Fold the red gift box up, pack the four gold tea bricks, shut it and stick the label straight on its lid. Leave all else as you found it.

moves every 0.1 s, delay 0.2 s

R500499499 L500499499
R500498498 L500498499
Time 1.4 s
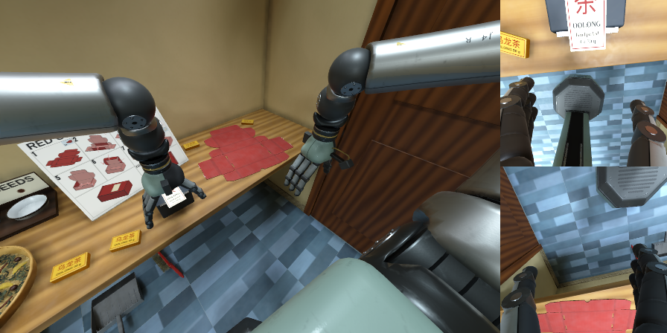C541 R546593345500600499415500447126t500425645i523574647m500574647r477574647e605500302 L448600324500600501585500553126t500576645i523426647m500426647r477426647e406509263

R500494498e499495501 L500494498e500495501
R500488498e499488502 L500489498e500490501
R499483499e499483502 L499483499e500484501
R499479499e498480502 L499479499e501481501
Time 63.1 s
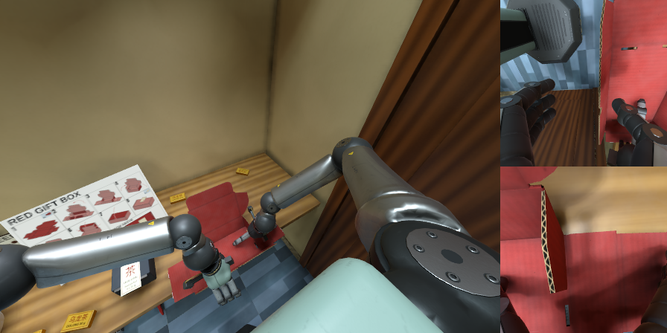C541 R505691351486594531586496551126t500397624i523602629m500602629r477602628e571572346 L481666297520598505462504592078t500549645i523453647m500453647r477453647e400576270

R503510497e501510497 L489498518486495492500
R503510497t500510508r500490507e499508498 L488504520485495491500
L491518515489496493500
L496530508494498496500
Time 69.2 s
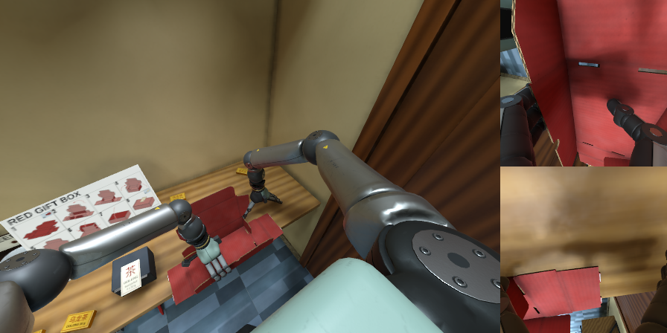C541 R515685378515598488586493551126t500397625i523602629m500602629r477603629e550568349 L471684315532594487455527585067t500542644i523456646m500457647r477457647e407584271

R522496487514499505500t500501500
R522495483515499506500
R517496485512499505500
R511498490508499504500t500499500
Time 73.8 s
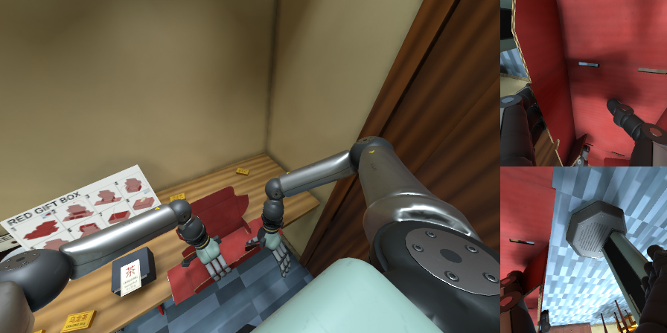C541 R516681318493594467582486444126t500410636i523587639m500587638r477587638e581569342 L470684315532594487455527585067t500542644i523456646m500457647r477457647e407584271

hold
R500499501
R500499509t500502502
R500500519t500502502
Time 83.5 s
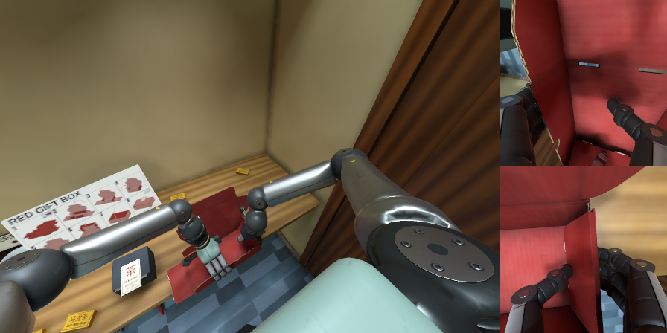C541 R499682344491595528583491554026t500477643i523521645m500520645r477520645e570579344 L471684316532594487455527585067t500542644i523456646m500457647r477457647e407584272

hold
Rt500527488m500488497r500491497
hold
Rt500528487i500486496m500487496r500490497
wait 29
R505506504 L503498494t500506502i500498501m500497500r500497500
R503506503 L504488492t500521502i500483500m500482500r500482500
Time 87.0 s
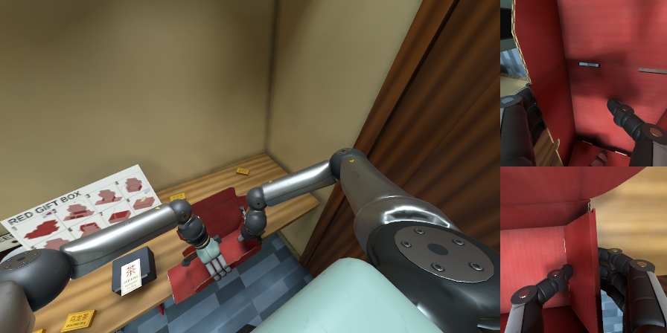C541 R499682344492595528583491554025t500478643i523520645m500520645r477520645e570579344 L471683316532594487455527585067t500542644i523456646m500457647r477457647e407584272

R502506502 L506480491t500537496i500469496m500464495r500464495
R501506500 L507476488499501499500t500540492i500465493m500461492r500461492
R501506500 L505475487502502500500t500529491i500475493m500472492r500472492
R501506500 L502475488504503500500i500484494
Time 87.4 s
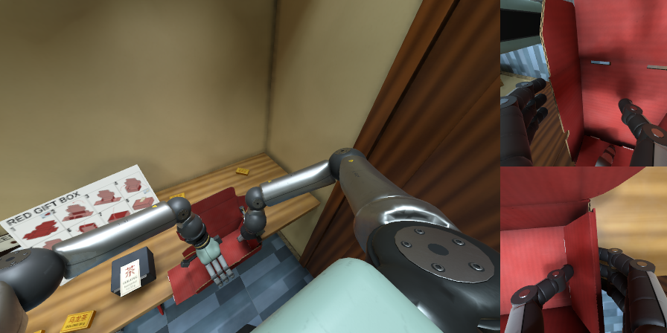C541 R499682344492595529583491554025t500478643i523521645m500521645r477520645e569579344 L473676311533593484456530585126t500573644i523429644m500426644r477427644e403581271

L498473488505503500500t500505497
L494474486506504499500t500504498
L486481482505505499500e475487484
L476491478504506499500
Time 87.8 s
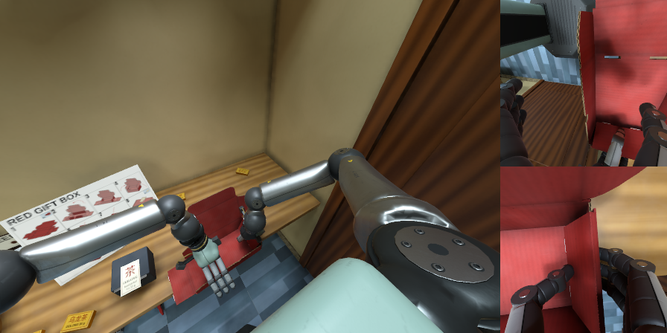C541 R499682344492595529583490554025t500479643i523521645m500521645r477521645e569580344 L472665306533594490461523589126t500586638i523414639m500413639r477413639e395576267

L465499472504508499500i500499500
L456504468504509499500
L454505468503509499500
L456506472503508499500
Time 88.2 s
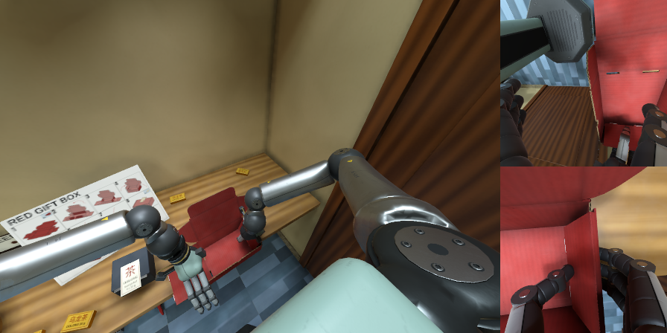C541 R499682344492595529583490554025t500479642i523521645m500521645r477521645e568580344 L461663296533594493469518593126t500589637i523413638m500413639r477413639e385574258

L461508484503507499500
L465511498502505499500
L470513515e498497498
L474514527500501500500
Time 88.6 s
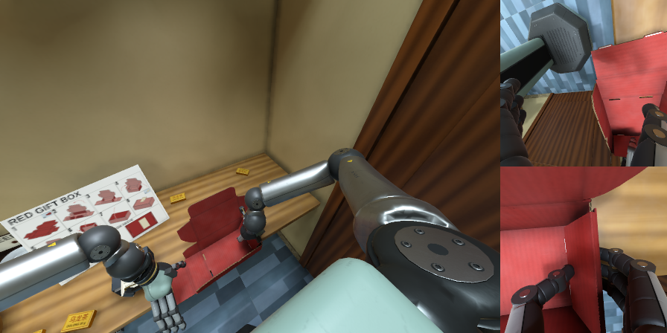C541 R499682344493595529584490554025t500479642i523522645m500521645r477521646e569580344 L443666287533594493481514597126t500589637i523413638m500413639r477413639e373572242

L476513535
L476513537
L482511533
L493510524
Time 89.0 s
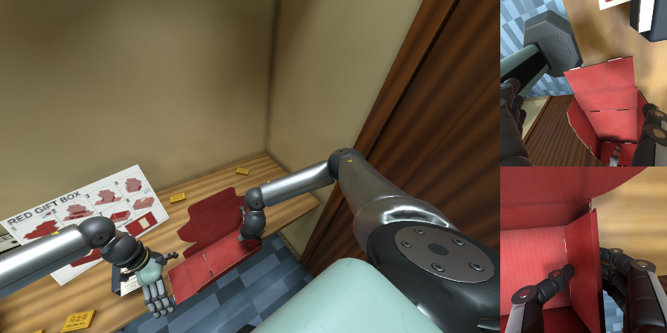C541 R499682344493595529583490554025t500479642i523522645m500521645r477521645e569580344 L429673301534594493482514597126t500589637i523413639m500413639r477413639e376572246

L507511517
L519513513
L524512511
L522510509
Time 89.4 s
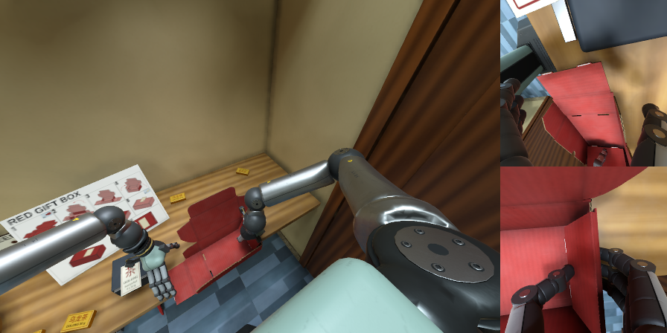C541 R499682344493595529583490554025t500479642i523522645m500521645r477521645e569580344 L430677309533594493482514597126t500589637i523413639m500413639r477413639e380574252

L513506505
hold
hold
hold
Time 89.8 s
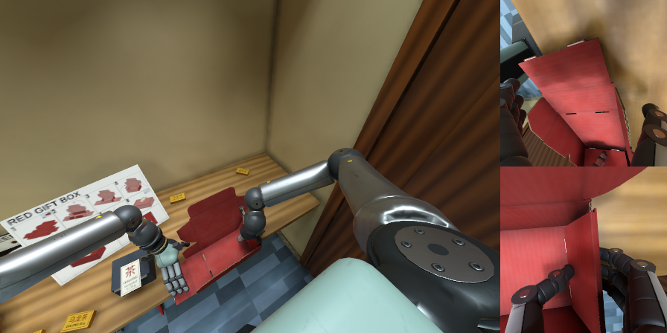C541 R499682344493595529583490554025t500479642i523522645m500521645r477521645e569580344 L437681312533594493482513597126t500589637i523413639m500413639r477413639e386578257

hold
hold
hold
L499499500
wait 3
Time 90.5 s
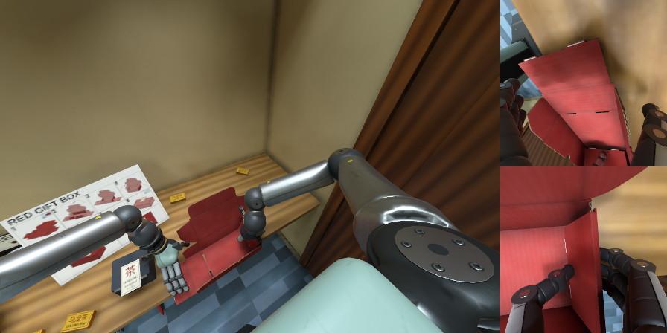C541 R499682344493595529583490554025t500479642i523522645m500521645r477521645e569580344 L437681312533594493482513597126t500589637i523413639m500413639r477413639e386577257

L506497480500499500500
L513494462
L519494464
L525496476e497502495
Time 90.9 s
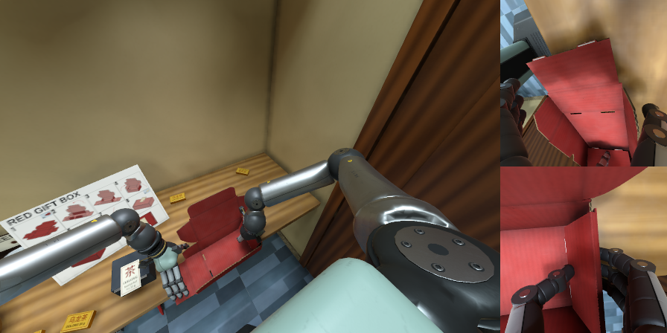C541 R499682343493595529583490554024t500479642i523521645m500521645r477521645e569580343 L438680306533594493481513597126t500589637i523413639m500413639r477413639e384578254

L530497488e506502507
L531497499t500499500
L529497509
L527497516
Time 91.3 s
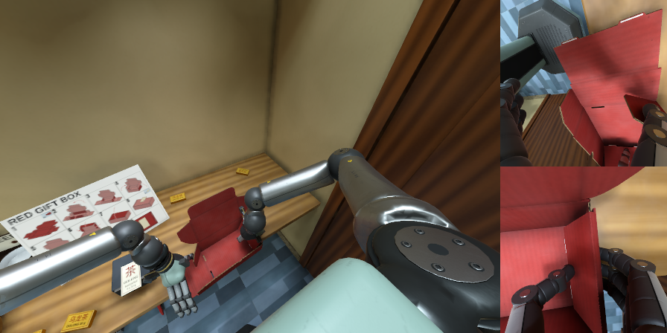C541 R499682344493595529583490555024t500480642i523521645m500521645r477522646e569580344 L451678298533594494481513597126t500589637i523413639m500413639r477413639e382579252

L520499522
L514501526
L507503525500500500500
L502503521
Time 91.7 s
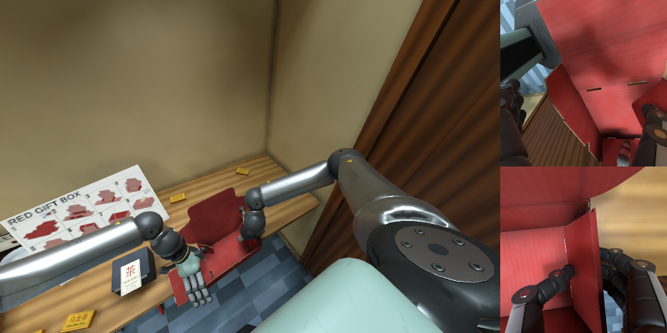C541 R499682344493595529583490555024t500480642i523521645m500521645r477522646e568580344 L460678307534594493481514597126t500588637i523413639m500413639r477413639e391580261

L499502512
Lt500502499
hold
L499499498t500504498
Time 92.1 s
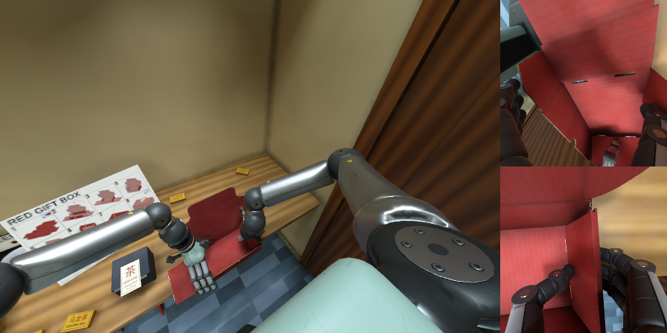C541 R499682344493595529583490554024t500480642i523522645m500521645r477521645e568580344 L460679313533594493481514597126t500586638i523413639m500413639r477413639e394580264

L499498490
L499497481t500504498
L495496473
L490496470
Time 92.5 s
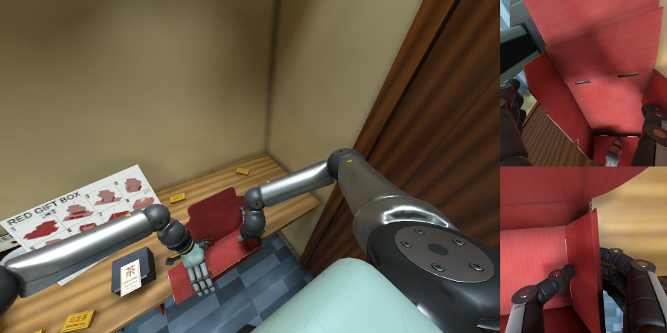C541 R499682344493595529584490554024t500480642i523522645m500521645r477521645e568580344 L460678310533594493481514597126t500589637i523413639m500413639r477413639e393580263

L485497474t500500499
L482499481t500499500
L480500487
L480501489t500499501
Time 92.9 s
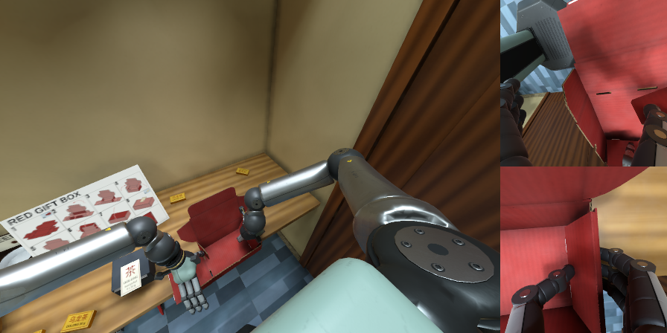C541 R499682344493595529584490554024t500480642i523522645m500521645r477521645e568580344 L456677299534594494481513597126t500590636i523413639m500413639r477413639e385580255

L486499485
L491498477
L492497467
L492496458e482495472
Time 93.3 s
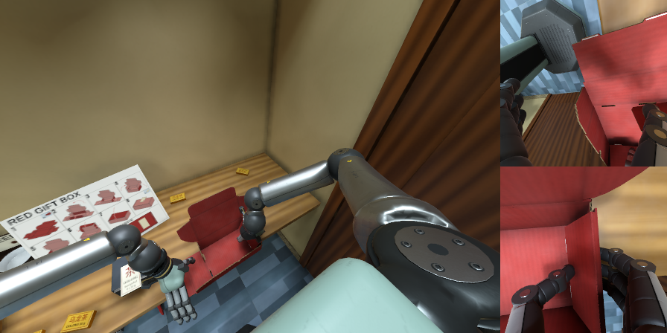C541 R499682344493595529584490554024t500480642i523522645m500521645r477521645e569580344 L449677293534594494481514597126t500589637i523413639m500413639r477413639e379579248

L498497457
L506499460
L517502463
L525503465
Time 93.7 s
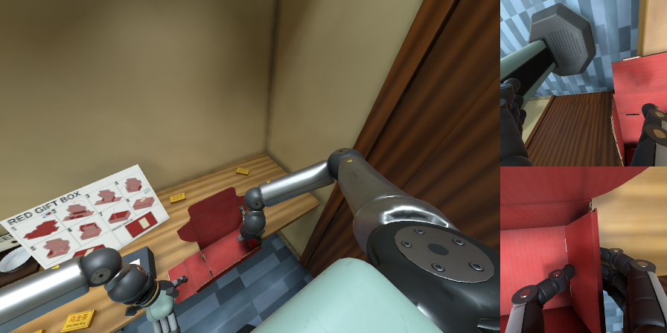C541 R499682344493595529584490554024t500480642i523522645m500521645r477521645e569580344 L447675274534594494481513597126t500589637i523413639m500413639r477413639e371578234

L526504471
L524504479
L521505494
L519506509
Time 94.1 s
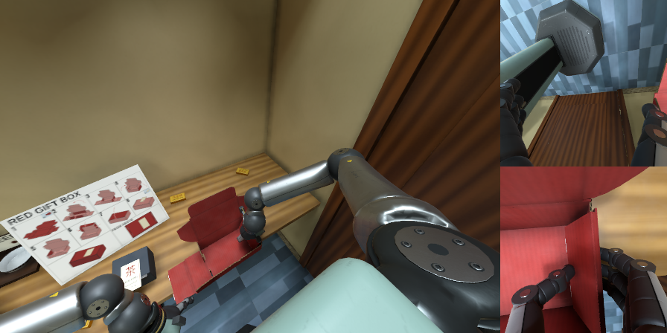C541 R499682344493595529584490554024t500480642i523522645m500521645r477521645e568580344 L457677262534594494481514597126t500588637i523413639m500413639r477413639e372582232

L516507517
L512506520
L495501523e504494512
L480496526
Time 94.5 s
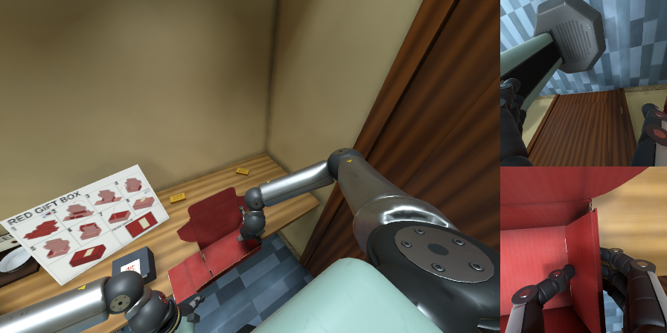C541 R499682344493595529584490554024t500480642i523522645m500521645r477521645e568580344 L464680267534594493481514597126t500588637i523413639m500413639r477413639e378587240

L480496529
L489498532
L502498531t500501499
L512496528
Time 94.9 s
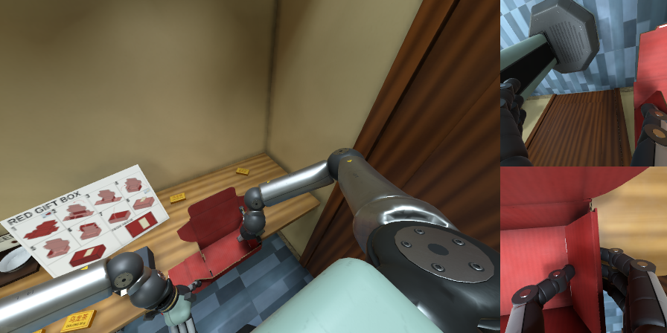C541 R499682344493595529584490554024t500480642i523522645m500521645r477521645e569580344 L458679279534594493481514597126t500587638i523413639m500413639r477413639e378583244

L520496522
L526497516t500503498
L529500508
L529501502
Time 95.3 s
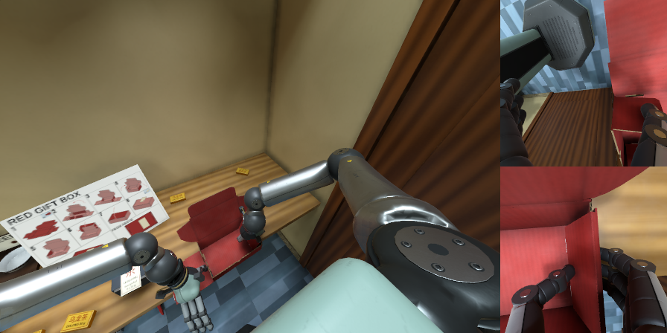C541 R499682344493595529584490554024t500480642i523522645m500521645r477521645e568580344 L465678289534594493481514597126t500588637i523413639m500413639r477413639e385584253

L525502496
L519502492
L511501493
hold
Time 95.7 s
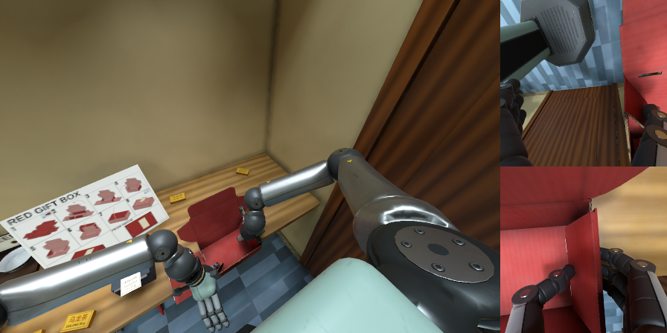C541 R499682344493595529584490554024t500480642i523522645m500521645r477521645e568580344 L476678289534594493480514597126t500590636i523413639m500413639r477413639e391587258

Lt500499501
L499500500
L491499504
L482497507
L473497507t500498501
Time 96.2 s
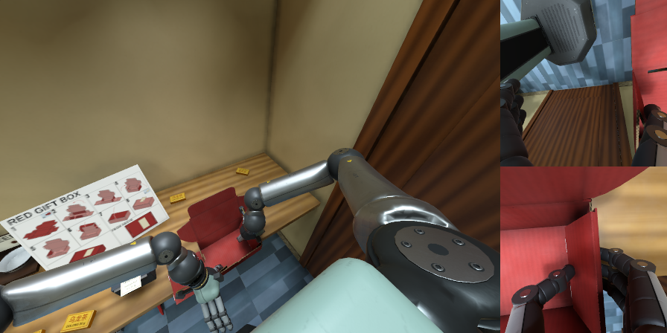C541 R499682344493595529584490554024t500480642i523522645m500521645r477521645e568580344 L476678288534594493481514597126t500590636i523413639m500413639r477413639e391587258

L470497502e484488489
L471498496t500499501
L476498490
L481500485
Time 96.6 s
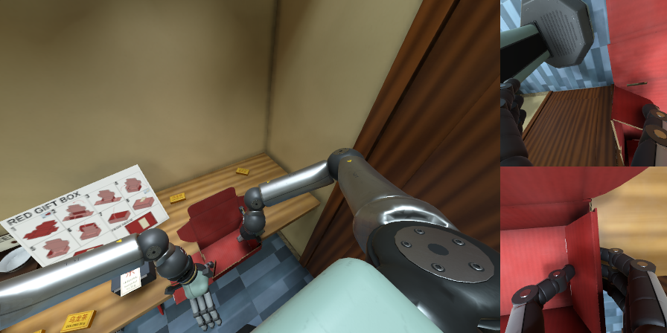C541 R499682344493595529583490554024t500480642i523522645m500521645r477521645e568580344 L466678290534594493481514597126t500589637i523413639m500413639r477413639e386584255

L484500485
L491501490
hold
hold
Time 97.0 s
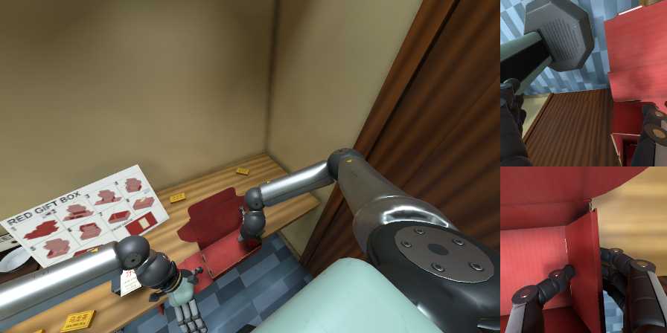C541 R499682344493595529583490554024t500480642i523522645m500521645r477521645e568580344 L457677285534594494481514597126t500589637i523413639m500413639r477413639e379582246

hold
L500499499
L499499500
L496500505502498500500t500503497i500497497m500497497r500497497
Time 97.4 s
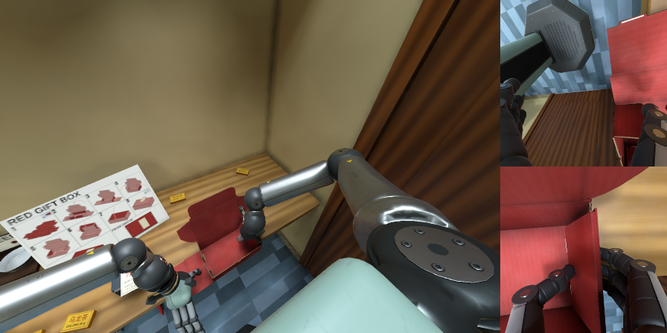C541 R499682344493595529584490554024t500480642i523522645m500521645r477521645e568580344 L457678284534594493481514597126t500589637i523413639m500413639r477413639e379582246

L492500511504494499500t500507494i500493495m500493494r500493494
L486500518506491498500t500510492i500490494m500489493r500489493
L482500524508488497500t500512490i500487492m500487492r500487492
L483502527509488496500t500509492
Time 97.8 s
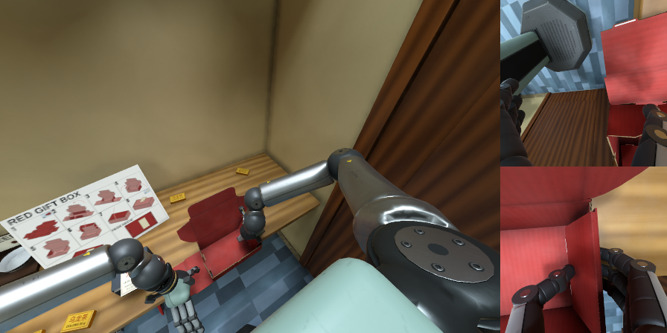C541 R499682344493595529584490554024t500480642i523522645m500521645r477521645e568580344 L455678287534594497477511597126t500590635i523410636m500411637r477411637e378582244

L488503526509488494500
L496506526509489491500m500499499
L503508525509490488500
L506509525508490486500
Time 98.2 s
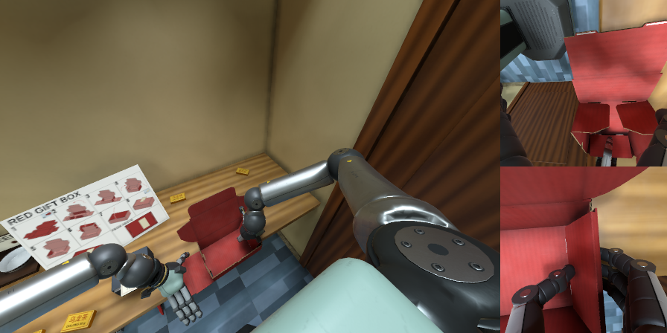C541 R499682344493595529583490554024t500480642i523522645m500521645r477521645e568580344 L448678298539591515461502592126t500601626i523398629m500398629r477398629e374583236

L507508525508491486500
L511505522507493489500e506514498
L514502519505495493500e507510505
L515499514502498497500e508507508
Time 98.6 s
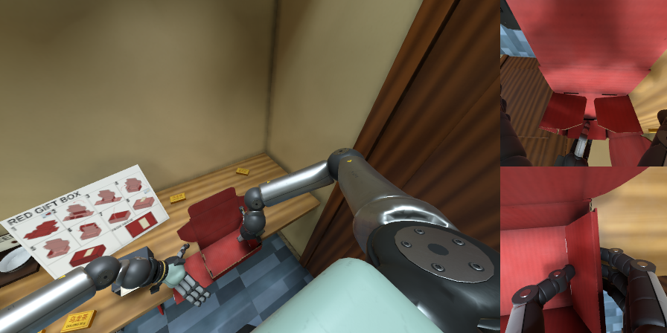C541 R499682344493595529583490554024t500480642i523522645m500521645r477521645e569580344 L451682311553578533447500585126t500602625i523398629m500398629r477398629e376592230

L513498509e507505509
L508498505e504502506
L503499501e501501502
Le500499501
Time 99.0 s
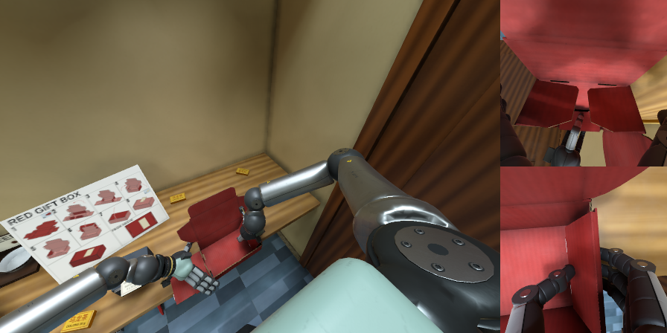C541 R499682344493595529583490554024t500480642i523522645m500521645r477521645e568580344 L456682317555575537445500583126t500602625i523398629m500398629r477398629e378594233

hold
hold
Lt500490510m500506506
Lt500485513m500513510
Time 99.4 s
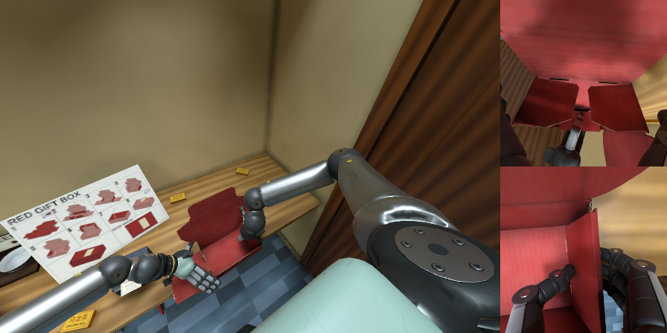C541 R499682344493595529583490554024t500480642i523522645m500521645r477521645e568580344 L457682317555575537444500583126t500602625i523398629m500398629r477398629e378594234

Lt500479517m500517512
Lt500477514m500517511
Lm500516509
Lt500479509m500519509
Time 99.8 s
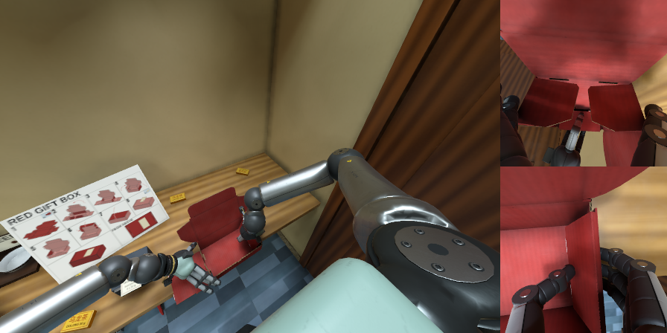C541 R499682344493595529583490554024t500480642i523522645m500521645r477521645e568580344 L456682317555575537444500583126t500587639i523398629m500412640r477398629e378594233

Lt500479507m500519508
Lm500519508
Lt500484506
Lm500521509
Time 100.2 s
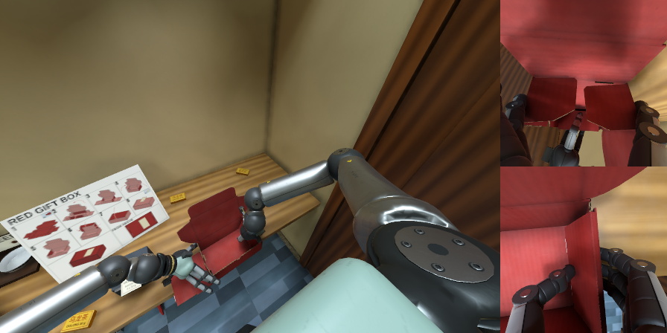C541 R499682344493595529583490554023t500480642i523522645m500521645r477521645e569580344 L456681317555575538444500583126t500578643i523398629m500416642r477398629e378594233

hold
hold
R501503500501499503500t500513495i500492498m500493498r500494498
R501502499502499507500t500499500i500499500m500499500r500499500
R501501499503498509500i500501500m500501500r500501500
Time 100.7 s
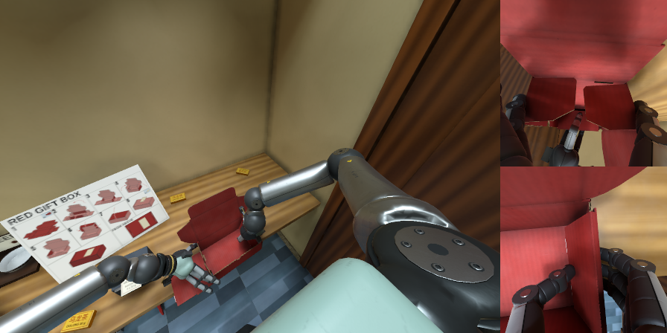C541 R499682344493595529583490555024t500480642i523522646m500522645r477522645e569580344 L456681317555575538444500583126t500578643i523398629m500416642r477398629e378594233

R501499500503498509500
R501498500502498507500t500500499r500501500
R500497499502499505500t500499500i500500499m500500499
Rm500499500
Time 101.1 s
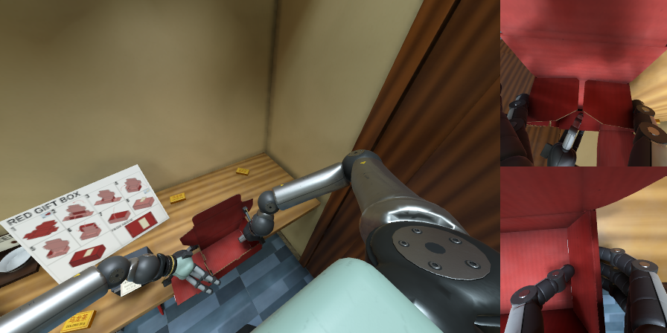C541 R499682344481593532583498556028t500478642i523524646m500524646r477524646e578579341 L456681316555575537444500583126t500574645i523398629m500419644r477398629e378594233

R499498499501500502500m500499500
Ri500498500
hold
Rt500500501i500499500
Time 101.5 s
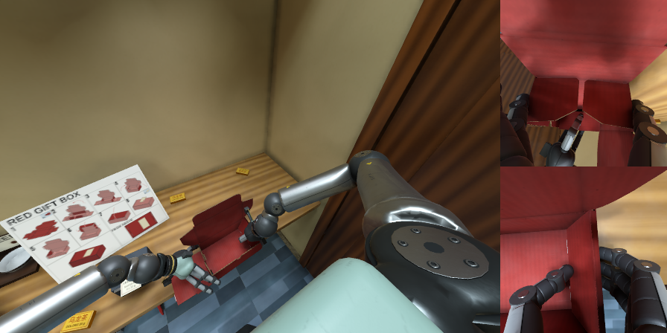C541 R499681344477591534582500557031t500477642i523526646m500526646r477525646e582579339 L456681316555575537444500583126t500574645i523398629m500419644r477398629e378594233

R501500500499500498500t500512497i500493498m500492498r500492498
R502501501499500496500t500524491i500487496m500486496r500486496
R502502502499500495500t500527488i500485496m500485496r500485496
R502501501498500495500t500522490i500484496m500484496r500484496
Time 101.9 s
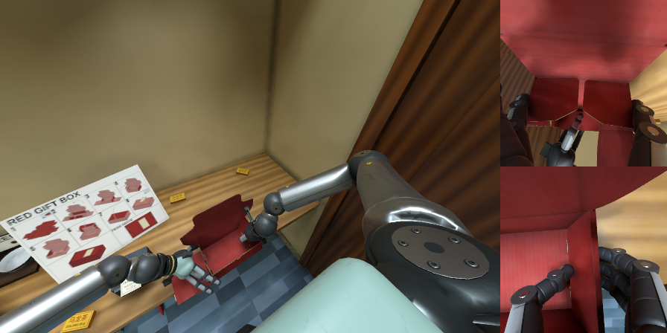C541 R500681344479592533582498557021t500484641i523522645m500522645r477522645e581579340 L456681317555575537444500583126t500574645i523398629m500419644r477398629e378594233

R501500500498500495500t500514494i500485496m500484496r500484496
R501501500499501496500i500486497m500485496r500485496
R501501500499501496500t500513494i500486496r500486495
R501502501498500496500t500514494m500486495r500486495
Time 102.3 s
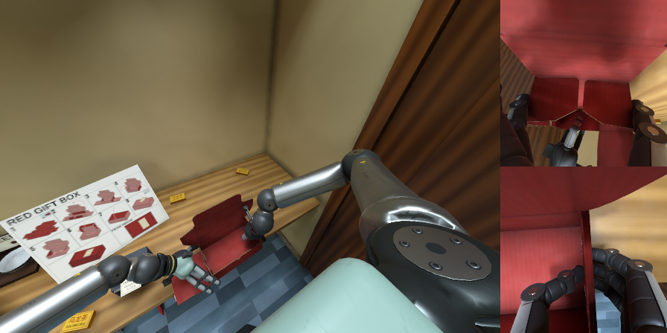C541 R501682345486594531583494556003t500493638i523515644m500514644r477514645e577579341 L456681317555575537444500583126t500574645i523398629m500419644r477398629e378594233

R501503501498500496500t500515493i500487496
R502503501498500497500t500516493i500487496
R502504501498500497500 L501501499500500500500
R503505502
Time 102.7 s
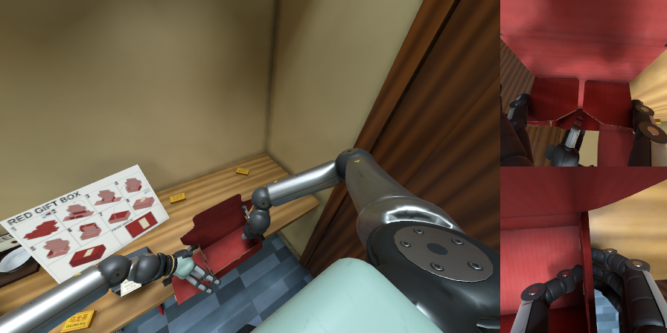C541 R501682346490595530582491556003t500493639i523514644m500513645r477513645e574579343 L456681317555574537444500583126t500574645i523398629m500420644r477398629e378594233

R503505502499500498500
hold
hold
hold
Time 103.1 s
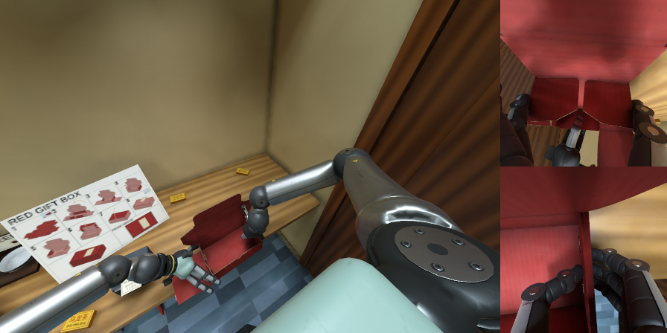C541 R501682346492595529582490556003t500493640i523514644m500513645r477513645e572579343 L457681317556574537444500583126t500574645i523398629m500420644r477398629e378594234

Rm500486495r500486494
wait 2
Lt500512494m500494497
Lt500514493m500490494
Lt500514493m500488493
Lt500507496m500494496
Lt500502499m500501501
Lt500499501m500505503
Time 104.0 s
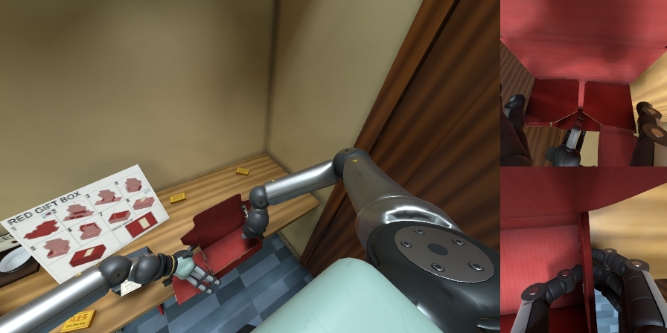C541 R501682346492595529582490556003t500493640i523514644m500513645r477513645e572579343 L457682317555575537444500583126t500586639i523398629m500410639r477398629e378594234

Lt500498501
Lt500498501
Lm500501500
Rt500515493r500485493
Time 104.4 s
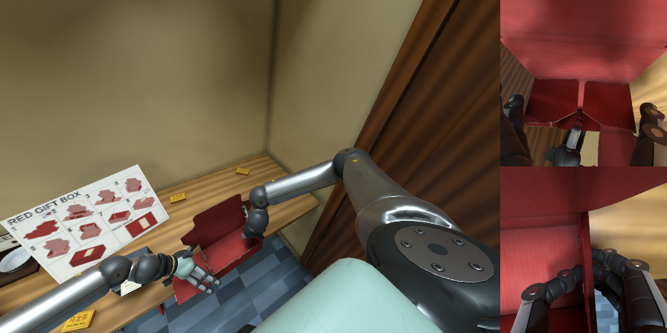C541 R501682346492595529582490556003t500493640i523513644m500513645r477513645e572579343 L457682317555574537444500583126t500585640i523398629m500414641r477398629e378594234

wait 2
R501505500
hold
R500508499501500496500
R500510499504500493500
R500512499504500491500t500518490i500488496m500488495r500488494
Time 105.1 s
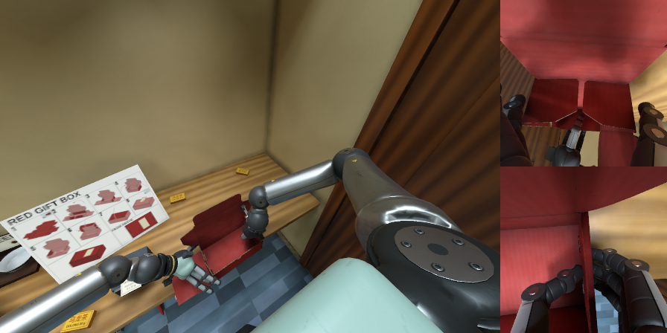C541 R501682346494595530582488556003t500493640i523514644m500513645r477513645e570579344 L456682317555575537444500583126t500585640i523398629m500414641r477398629e378594234

R501513500504500491500
R501513500 L500500501
hold
Rt500514494r500487495
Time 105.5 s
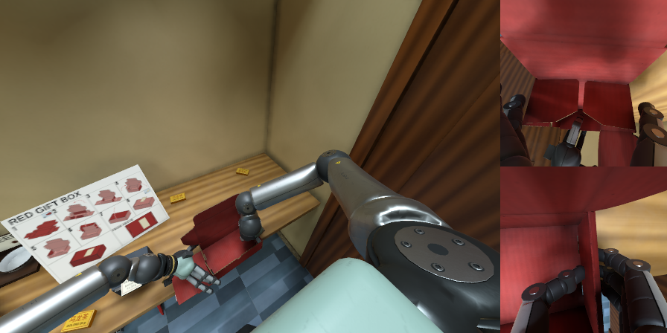C541 R501683346503593537580476555002t500496637i523516645m500515645r477514645e561582345 L457682317555574537444500583126t500585640i523398629m500414641r477398629e378594234

hold
R503511501499500499500
R503512501501500497500
R503514500502500495500e483506500
